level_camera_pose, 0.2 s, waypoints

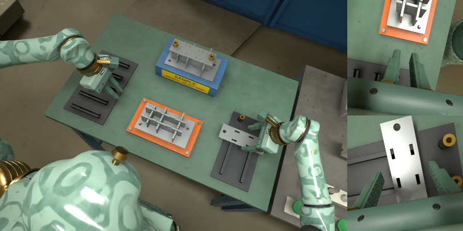R 312 804 246, -39 91 16, 39 0 92, 76. L -149 709 367, 42 89 -16, -39 1 -92, 17. Base. Camera 859, 5 92 38, 100 -5 0
R578701312461591516539500592076 L463677342542589484461501408017 B500500500

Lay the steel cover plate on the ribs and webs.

L450675345541589482461500408017
